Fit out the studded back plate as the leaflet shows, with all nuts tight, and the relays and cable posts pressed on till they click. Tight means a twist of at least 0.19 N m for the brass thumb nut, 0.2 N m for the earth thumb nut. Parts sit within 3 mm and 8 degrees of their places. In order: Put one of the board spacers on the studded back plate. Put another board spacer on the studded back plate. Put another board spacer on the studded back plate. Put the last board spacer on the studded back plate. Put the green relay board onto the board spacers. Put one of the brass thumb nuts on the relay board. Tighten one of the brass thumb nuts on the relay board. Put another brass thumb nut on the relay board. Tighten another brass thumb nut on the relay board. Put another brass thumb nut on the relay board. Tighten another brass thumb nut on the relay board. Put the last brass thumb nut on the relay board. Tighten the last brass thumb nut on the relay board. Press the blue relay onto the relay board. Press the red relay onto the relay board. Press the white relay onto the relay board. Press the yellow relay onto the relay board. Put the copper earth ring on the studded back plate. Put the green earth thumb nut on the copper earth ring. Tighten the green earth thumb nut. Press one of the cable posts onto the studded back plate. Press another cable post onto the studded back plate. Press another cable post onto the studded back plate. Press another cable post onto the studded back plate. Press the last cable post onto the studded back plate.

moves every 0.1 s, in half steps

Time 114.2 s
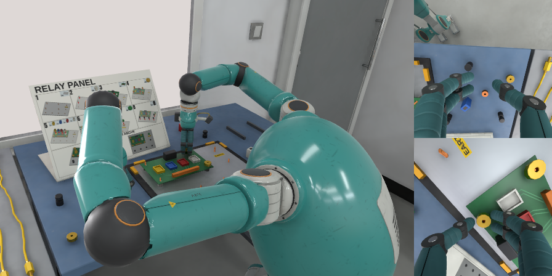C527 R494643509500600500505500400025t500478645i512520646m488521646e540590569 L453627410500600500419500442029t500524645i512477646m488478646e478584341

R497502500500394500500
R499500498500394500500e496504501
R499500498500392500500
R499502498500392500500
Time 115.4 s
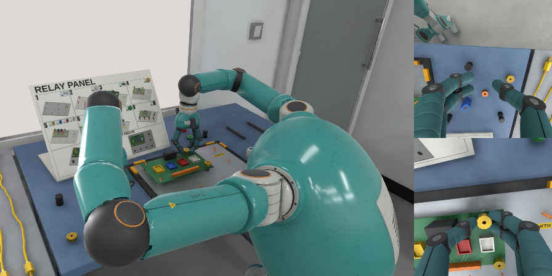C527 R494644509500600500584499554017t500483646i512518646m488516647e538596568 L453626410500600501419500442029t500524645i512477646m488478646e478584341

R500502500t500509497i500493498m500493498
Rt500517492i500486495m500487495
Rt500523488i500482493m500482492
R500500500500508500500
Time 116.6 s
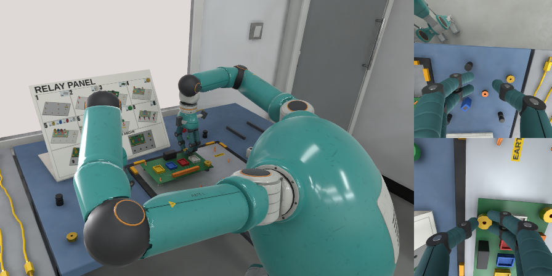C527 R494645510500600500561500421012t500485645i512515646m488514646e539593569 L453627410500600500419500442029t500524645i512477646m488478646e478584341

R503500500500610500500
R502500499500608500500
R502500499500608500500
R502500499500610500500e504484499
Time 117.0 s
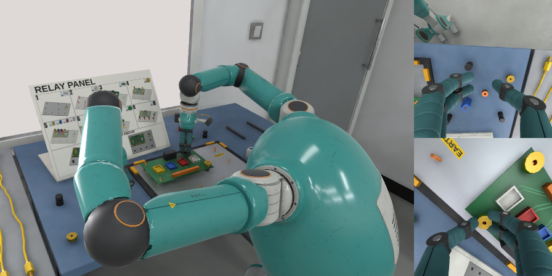C527 R494645510500600500483500401012t500485645i512515646m488514646e540590569 L453626410500600500419500442029t500524645i512477646m488478646e478584341

R502500499500610500500
R500500497500608500500
R500498497500608500500
R500498497500610500500
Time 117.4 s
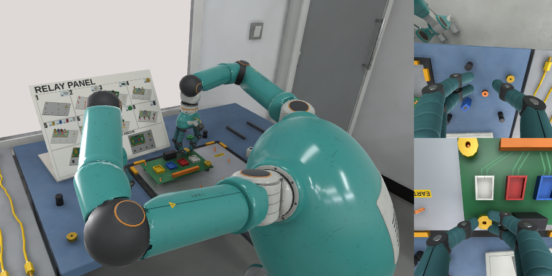C527 R495645510500600500416500446012t500485645i512515646m488514646e541588569 L453626410500600500419500442029t500524645i512477646m488478646e478584341

R500500497500610500500e502482496
R500500497500608500500
R498498497500610500500
R498498497500610500500
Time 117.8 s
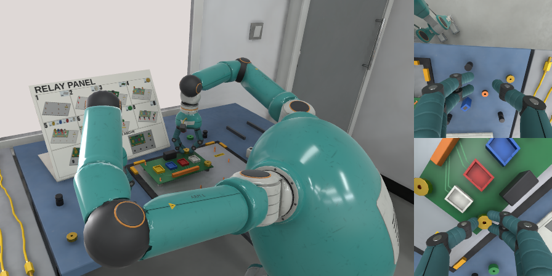C527 R495645509500600500401500515012t500485645i512515646m488514646e541585568 L453626410500600500419500442029t500524645i512477646m488478646e478585341

R498500497500610500500
R498498497500608500500e499486496
R499498498500608500500
R497500500500610500500
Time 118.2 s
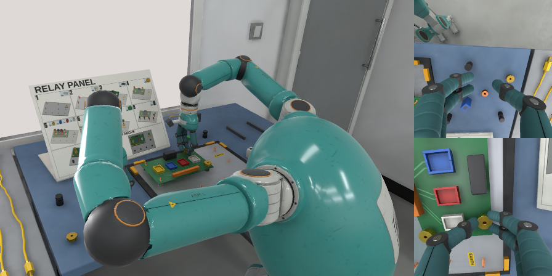C527 R494645509500600500444500583012t500485645i512515646m488514646e541583568 L453626410500600501419500442029t500524645i512477646m488478646e478584341

R497498500500610500500e502484496
R497498500500602500500t500517492i500487495m500486495
R497498500500564500500t500506498i500495499m500495499
Rt500499500i500501500m500501500 L500500500
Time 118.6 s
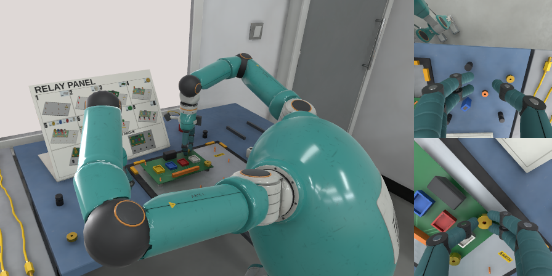C527 R494645509501600500509500600013t500485645i512515646m488515646e541580567 L453627410500600500419500442029t500524645i512477646m488478646e478584341

R500496500500504500500t500498500i500502500m500502500
R500496500500498500500t500497499i500503499m500503499
R500498500500484500500i500503499m500503499
R500498500500472500500t500498500
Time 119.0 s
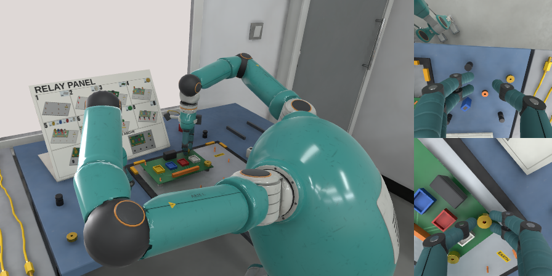C527 R494644509500600500503500600020t500481644i512519646m488519646e541580567 L453627410500600501419500442029t500524645i512477646m488478646e478584341

R502500499500466500500i500501500
R502500499500466500500
R501500502500466500500
R501500502500460500500
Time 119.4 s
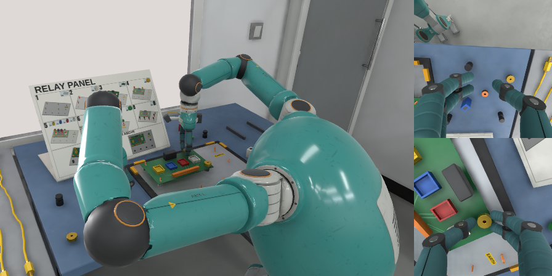C527 R494644509500600500476500597022t500480645i512519646m488520646e541582567 L453627410500600501419500442029t500524645i512477646m488478646e478584341

R500500500500436500500
R500498500500412500500t500499500i500501500e500502500
R501498502500400500500i500501501m500501501
R501496502500396500500t500498501
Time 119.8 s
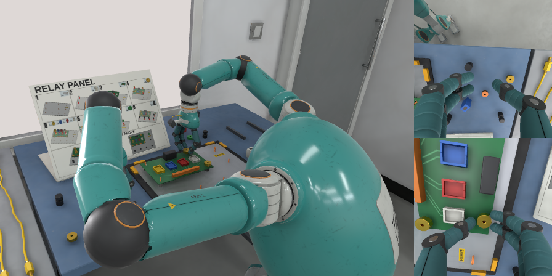C527 R494643509500600500421500562024t500479645i512520646m488520646e541583568 L453627410500600500419500442029t500524645i512477646m488478646e478585341

R501496502500396500500i500501501
R501498502500396500500e500508503
R501500502500396500500
R500500500500396500500
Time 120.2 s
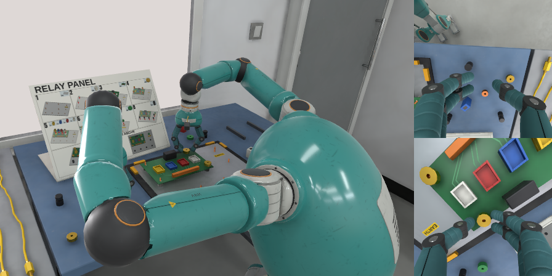C527 R495643509500600500401500488026t500478646i512521647m488521647e541585568 L453627410500600501419500442029t500524645i512477646m488478646e478584341

R498502501500396500500e498510501
R498500501500396500500
R500500503500396500500
R500502503500396500500
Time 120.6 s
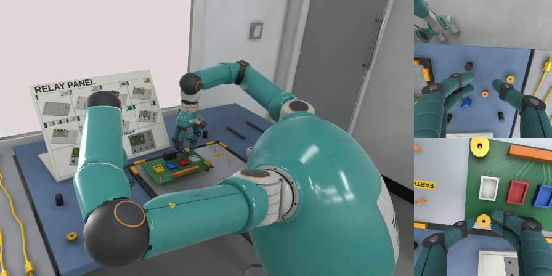C527 R494643509500600500432500427026t500478646i512521647m488521647e541588569 L453627410500600501419500442029t500524645i512477646m488478646e478584341

R498502501500396500500e497508500
R497504500500396500500
R497502500500396500500
R500502500500396500500t500505500i500496500m500496500e497508500
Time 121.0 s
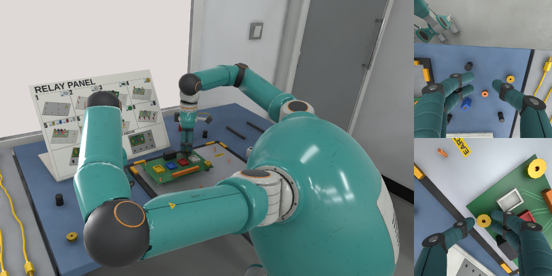C527 R494644510501600500514500401025t500478646i512521647m488521647e540591569 L453627410500600501419500442029t500524645i512477646m488478646e478584341

R500502500500396500500t500506500i500495500m500495500
R499502498500404500500t500506500i500495500m500495500
R499504498500442500500t500501500i500495500m500495500
R500504500500480500500t500502499i500499500m500498500
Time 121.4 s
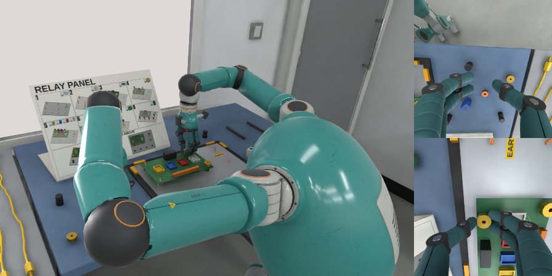C527 R494644509501600500563499422017t500482646i512517647m488516647e539593569 L453627410500600501419500442029t500524645i512477646m488478646e478584341

R500504500t500511496i500493498m500494498
Rt500520491i500487494m500488495
Rt500526487i500481491m500482492
Rt500524488i500482492
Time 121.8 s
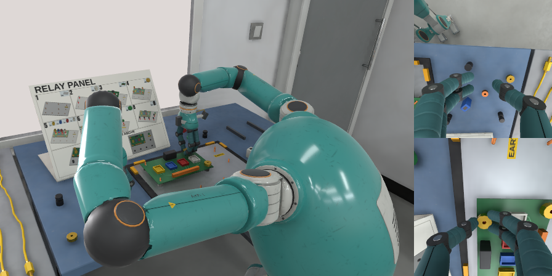C527 R494645510501600500564499423013t500485645i512515646m488514646e539593569 L453627410500600500419500442029t500524645i512477646m488478646e478584341

R502500499500506500500
R502500499500544500500
R502500499500584500500e503486500
R502500499500600500500
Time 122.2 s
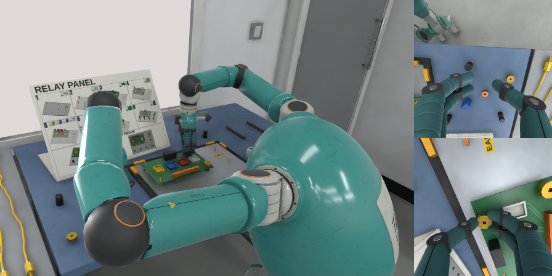C527 R494645510500600500527500404012t500485645i512515646m488514646e540592569 L453627410500600500419500442029t500524645i512477646m488478646e478584341

R502500499500604500500
R502500499500604500500
R502500499500604500500e503484498
R502500499500604500500
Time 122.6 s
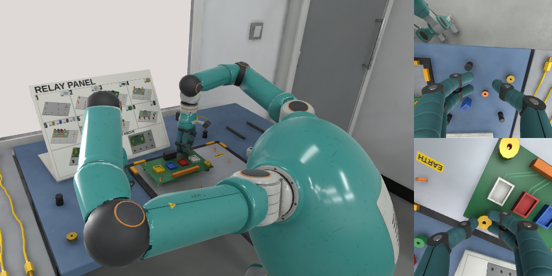C527 R494645510500600500451500413012t500485645i512515646m488514646e541589569 L453627410500600500419500442029t500524645i512477646m488478646e478584341

R500498497500604500500
R500500497500604500500
R500500497500604500500
R500498497500604500500e500488497
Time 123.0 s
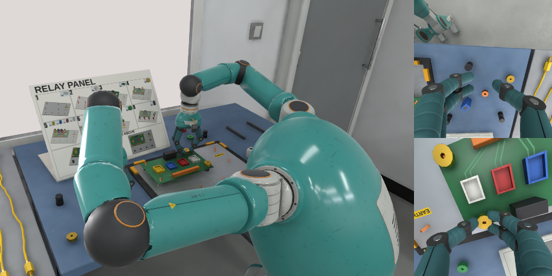C527 R495645509500600500403500474012t500485645i512515646m488514646e541588569 L453626410500600501419500442029t500524645i512477646m488478646e478585341

R500500497500604500500
R499500496500604500500
R498498497500604500500e499486496
R498498497500604500500
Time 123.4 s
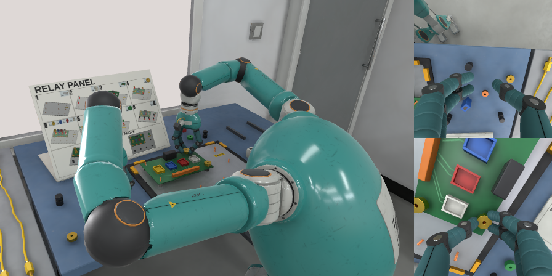C527 R495645509501600500413500550012t500485645i512515646m488514646e541585568 L453627410500600500419500442029t500524645i512477646m488478646e478584341

R499500498500604500500
R499498498500606500500
R497498500500604500500e502484496
R497500500500604500500
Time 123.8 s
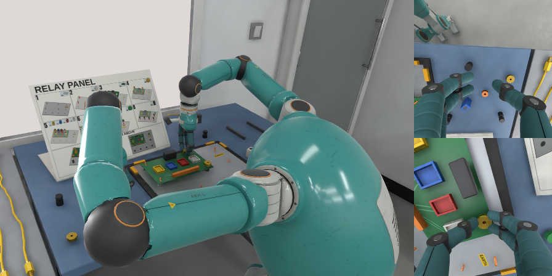C527 R494645509501600500475500597012t500485645i512515646m488514646e541583567 L453627410500600500419500442029t500524645i512477646m488478646e478584341

R497498500500598500500t500518492i500487495m500487495
R497498500500562500500t500506498i500495499m500495499
Rt500499500i500501500m500501500
R500496500t500498500i500502500m500502500
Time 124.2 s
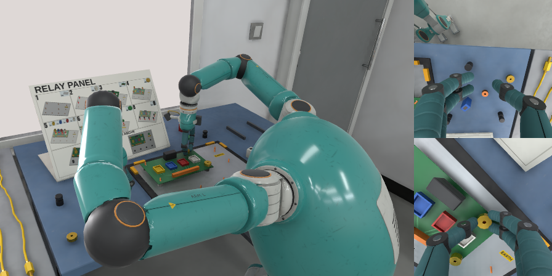C527 R494644509501600500512500599016t500483646i512516647m488516647e541581567 L454626410500600501419500442029t500524645i512477646m488478646e478584341

R500496500500498500500t500497499i500503499m500503499
R500498500500486500500t500497499i500503499m500503499
R500498500500472500500
R502500499500466500500t500498500m500502500
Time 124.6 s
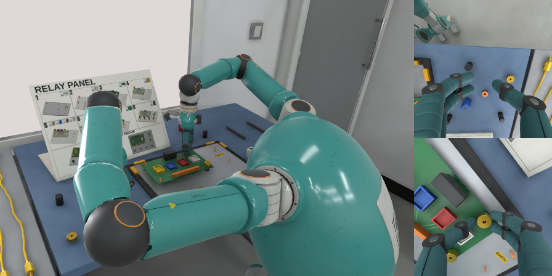C527 R494644509501600500501500600021t500480645i512519646m488519646e541582567 L453627410500600501419500442029t500524645i512477646m488478646e478584341

R502500499500466500500
R500500500500466500500
R500500500500462500500e501500502
R501498502500438500500
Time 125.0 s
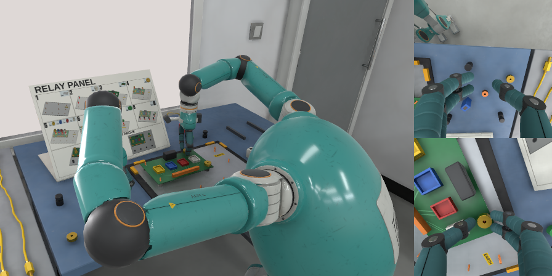C527 R494644509501600500474500597023t500479645i512520646m488520646e541582567 L453627410500600501419500442029t500524645i512477646m488478646e478584341

R501498502500412500500t500499501i500501501
R501498502500402500500m500501501e502504503
R501498502500400500500
R501498502500398500500
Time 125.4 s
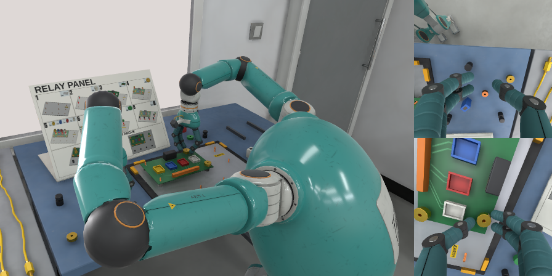C527 R494643509500600500418500557025t500478646i512521647m488521647e541584568 L453627410500600500419500442029t500524645i512477646m488478646e478585341

R500498500500398500500
R500498500500400500500e501508504
R501500502500400500500
R500500503500398500500
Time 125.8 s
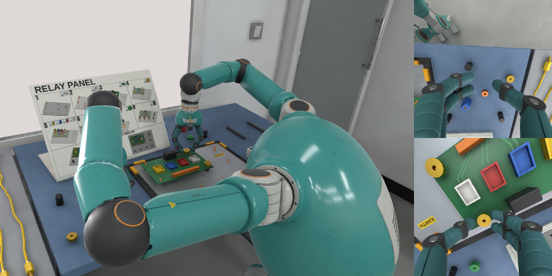C527 R495643509500600500401500483025t500478646i512521647m488521647e541586568 L453626410500600501419500442029t500524645i512477646m488478646e478584341

R498502501500398500500e498510501
R498502501500400500500
R498500501500398500500
R498502501500398500500
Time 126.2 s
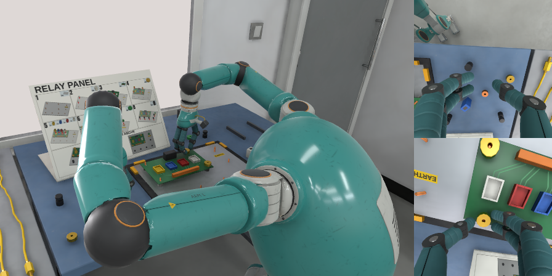C527 R494643509500600500449500414025t500478646i512521647m488521647e540589569 L453627410500600501419500442029t500524645i512477646m488478646e478584341

R498504501500400500500e496508498
R498502501500398500500
R500502500500398500500t500505500i500496500m500495500
R500504500500400500500i500495500e497508500
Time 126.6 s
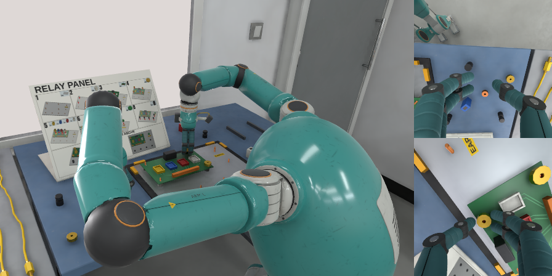C527 R494644510500600500514500401024t500479646i512520647m488520647e540592569 L453627410500600501419500442029t500524645i512477646m488478646e478584341

R499502498500406500500t500505500i500495500m500494500
R499502498500440500500t500500499i500495500m500494500
R500504500t500505498i500496499m500496499
Rt500515494i500490496m500491496
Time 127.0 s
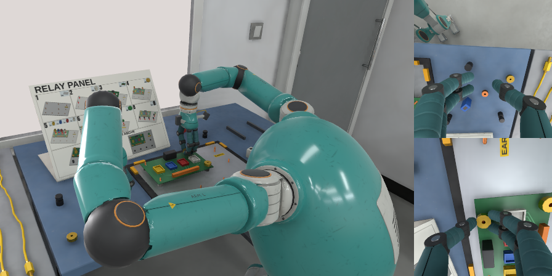C527 R494644509500600500556500417016t500482645i512516647m488515647e540593569 L453627410500600501419500442029t500524645i512477646m488478646e478584341

Rt500523490i500484493m500485493
Rt500524488i500482492m500483492
Rt500524488
R500500500500506500500m500483493
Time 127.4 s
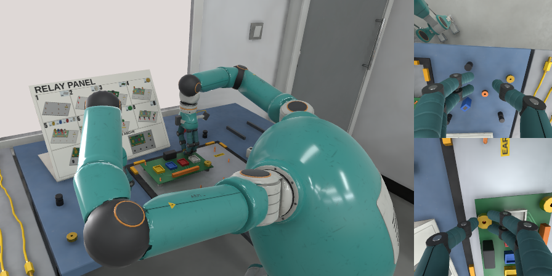C527 R494645510500600500556500417013t500485645i512515646m488514646e540593569 L453627410500600501419500442029t500524645i512477646m488478646e478584341

R502500499500542500500t500523489
R502500499500582500500
R502500499500598500500e503486500
R502500499500602500500
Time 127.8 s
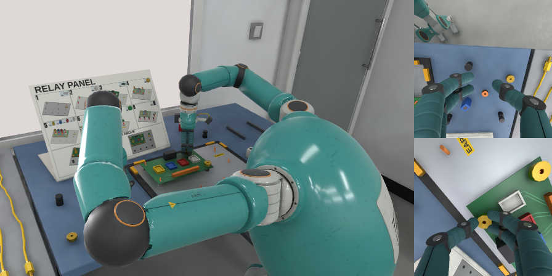C527 R494645510500600500499500400013t500485645i512515646m488514646e540591569 L453626410500600501419500442029t500524645i512477646m488478646e478584341

R502500499500602500500
R502500499500600500500
R502500499500600500500e500490497
R500500497500602500500
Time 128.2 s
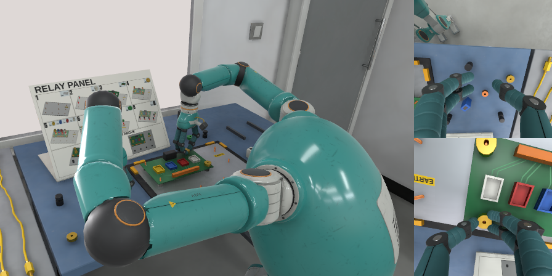C527 R494645510500600500430500429013t500485645i512515646m488514646e541589569 L453626410500600501419500442029t500524645i512477646m488478646e478584341

R500500497500602500500
R500500497500602500500e499488496
R500500497500602500500
R500500497500602500500
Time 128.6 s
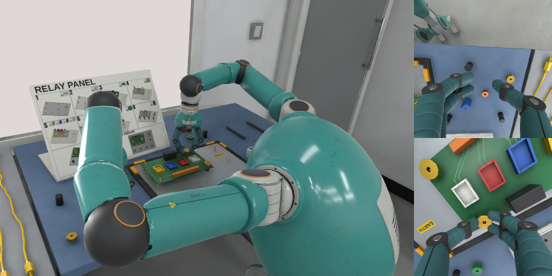C527 R495645509500600500401500488013t500485645i512515646m488514646e541587569 L454627410500600500419500442029t500524645i512477646m488478646e478584341

R499500498500602500500e500488497
R498500497500602500500
R498500497500602500500
R499500498500602500500e502490499
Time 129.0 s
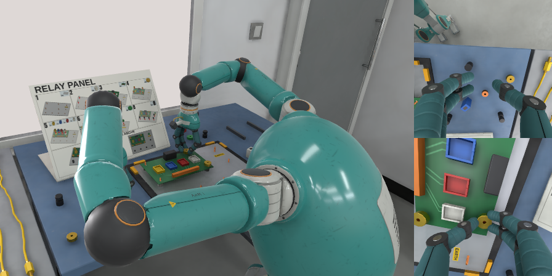C527 R495645509500600501421500561013t500485645i512515646m488514646e541585568 L454627410500600501419500442029t500524645i512477646m488478646e478584341

R499500498498600501500
R497500500500600500500
R497500500500602500500e503484498
R497500500500596500500t500517493i500486495m500486495
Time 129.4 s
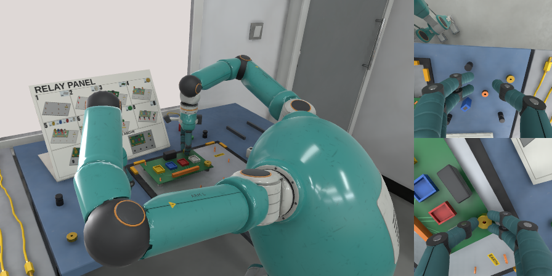C527 R494645509500600500495500600013t500485645i512515646m488514646e541582567 L454627410500600500419500442029t500524645i512477646m488478646e478584341

R497498500500560500500t500506498i500495499m500495499
Rt500499500i500501500m500501500
R500498500t500498500i500502500m500502500
R500498500500498500500t500497499i500503499m500503499
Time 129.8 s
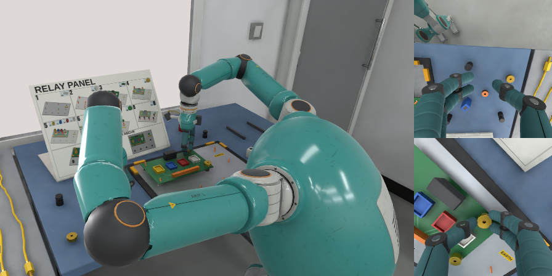C527 R494644509500600500512500599018t500482645i512517647m488517647e541581567 L453626410500600501419500442029t500524645i512477646m488478646e478584341

R500498500500486500500t500497499i500503499m500503499
R500498500500472500500
R500498500500466500500t500499500
R500500500500466500500t500499500m500502500
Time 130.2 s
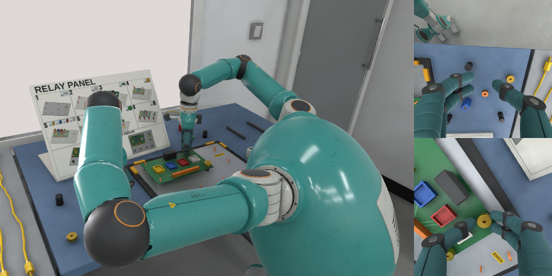C527 R494644509500600500492500600022t500480644i512520646m488519646e541582567 L453627410500600501419500442029t500524645i512477646m488478646e478584341

R502500499500466500500t500499501i500501501
R502500499500462500500
R501498502500438500500t500499501
R501498502500412500500e500502500
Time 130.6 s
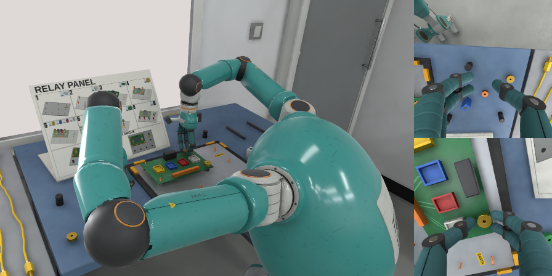C527 R494644509500600500453500588025t500479645i512521647m488520646e541584568 L453627410500600501419500442029t500524645i512477646m488478646e478584341

R501498502500400500500t500499500m500501501
R501498502500398500500
R501498502500398500500
R501498502500398500500e498510501
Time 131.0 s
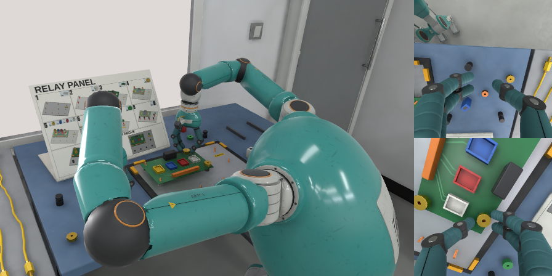C527 R494643509500600500405500530026t500478645i512521647m488521647e541585568 L453627410500600501419500442029t500524645i512477646m488478646e478584341

R501500502500398500500
R500500500500396500500
R498502501500398500500e496508498
R498502501500398500500
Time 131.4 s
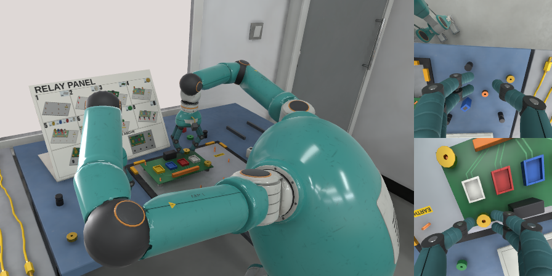C527 R494643509500600500411500454026t500478645i512521647m488521647e541588569 L453627410500600500419500442029t500524645i512477646m488478646e478584341

R500500503500398500500
R498502501500398500500e498508501
R498504501500398500500
R498502501500398500500t500504500i500496500m500495500
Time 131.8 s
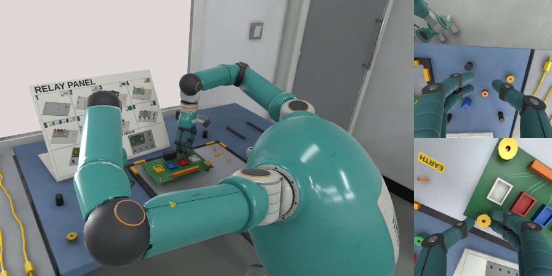C527 R494644509500600500469500405026t500478645i512521647m488521647e540590569 L453627410500600501419500442029t500524645i512477646m488478646e478584341

R498502501500398500500t500505500i500495500m500494500
R497502500500404500500i500495500m500494500e497504500
R499504498500440500500t500505500i500495500m500494500
R502504499t500501500i500499500m500499500
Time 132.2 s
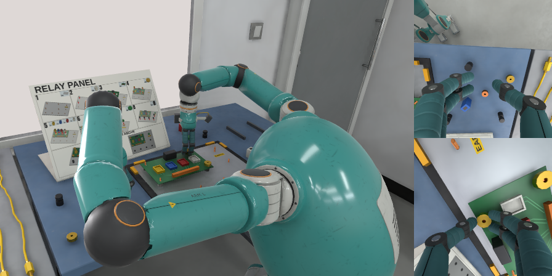C527 R494644509500600500524500403017t500482646i512516647m488515647e540591569 L453627410500600500419500442029t500524645i512477646m488478646e478584341

Rt500509496i500493497m500493497
Rt500518491i500487494m500487494
Rt500524488i500482492m500482492
hold
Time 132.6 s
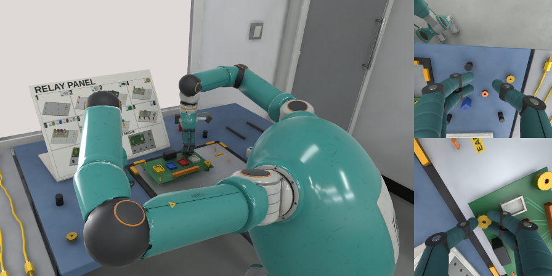C527 R494645510500600500524500403013t500484645i512514646m488514646e540592569 L453627410500600501419500442029t500524645i512477646m488478646e478584341

R500500500500506500500
R500500500500544500500
R502500499502584499500t500520491i500485494m500485494
R502500499502602499500t500515494i500489496m500488496
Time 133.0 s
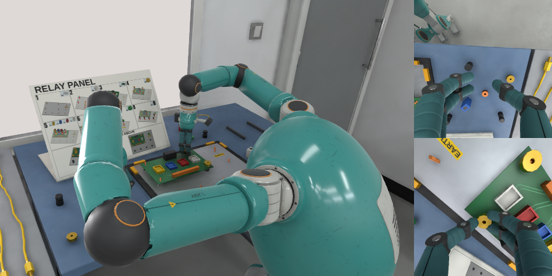C527 R494645510501600500481500402013t500484644i512514646m488514646e540591569 L453627410500600500419500442029t500524645i512477646m488478646e478584341

R502500499500606500500t500517493i500488496m500487495
R502500499500606500500t500519491i500486494m500486494e504488499
R502500499500606500500t500522490i500484494m500484494
R502500499500608500500t500520490i500485494m500485494
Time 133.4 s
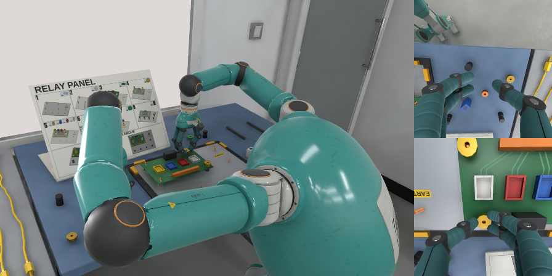C527 R494645509500600500416500446013t500484645i512514646m488514646e540589569 L453627410500600500419500442029t500524645i512477646m488478646e478584341

R500500497500606500500t500516493i500489496m500489496
R500500497500606500500e499486496
R500500497500604500500
R500500497500590500500t500518492i500487495m500486494
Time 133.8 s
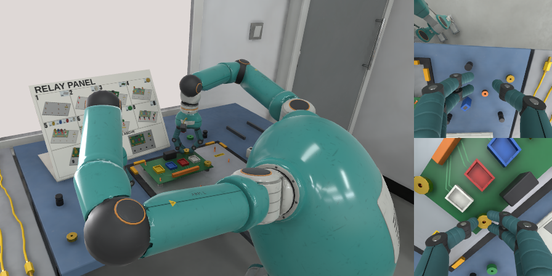C527 R495645509500600500402500521013t500484645i512514646m488515646e541587569 L454627410500600501419500442029t500524645i512477646m488478646e478583341

R499500498500572500500t500516493i500489496m500488495
R499500498500566500500t500518492i500487495m500485494e500490497
R499500498500562500500t500520490i500486494m500484493
R500500500500546500500t500522489i500485493m500481492
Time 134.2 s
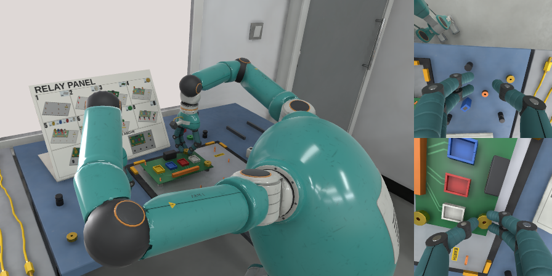C527 R494645509500600500420500560013t500484645i512514646m488515646e541585568 L454627410500600500419500442029t500524645i512477646m488478646e478584341

R500500500500530500500
R500500500500524500500i500485494
R500500500500522500500
R500500500500522500500
